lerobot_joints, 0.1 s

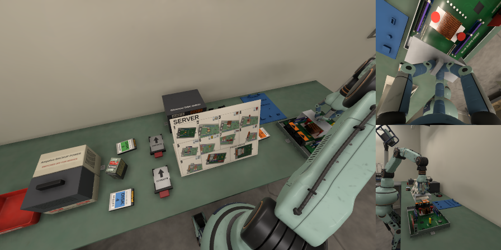R joints 62 47 62 6 69 114, 298 -563 170, -1 0 -100, -100 -4 0, 6, tips 0 -14 146, 5 8 143, -5 8 143. Torso joints 300. Base. Camera 43 188 695, 59 -17 -79, -27 -96 0
{"j1.pos": 61.9, "j2.pos": 46.5, "j3.pos": 61.9, "j4.pos": 5.5, "j5.pos": 68.9, "j6.pos": 114.2, "grip.pos": 4, "thumb_x.pos": 0.0, "thumb_y.pos": -14.1, "thumb_z.pos": 145.9, "index_x.pos": 5.0, "index_y.pos": 7.6, "index_z.pos": 143.3, "middle_x.pos": -5.5, "middle_y.pos": 7.6, "middle_z.pos": 143.4, "t1.pos": 300.1, "forward.pos": 0.0, "left.pos": 0.0, "turn_left.pos": 0.0}

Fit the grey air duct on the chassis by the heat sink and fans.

{"j1.pos": 61.8, "j2.pos": 46.3, "j3.pos": 62.2, "j4.pos": 5.5, "j5.pos": 68.7, "j6.pos": 114.2, "grip.pos": 17, "thumb_x.pos": 0.0, "thumb_y.pos": 13.7, "thumb_z.pos": 128.0, "index_x.pos": -19.9, "index_y.pos": -11.4, "index_z.pos": 119.4, "middle_x.pos": 20.1, "middle_y.pos": -11.5, "middle_z.pos": 119.5, "t1.pos": 300.0, "forward.pos": 0.3, "left.pos": -8.2, "turn_left.pos": 0.0}
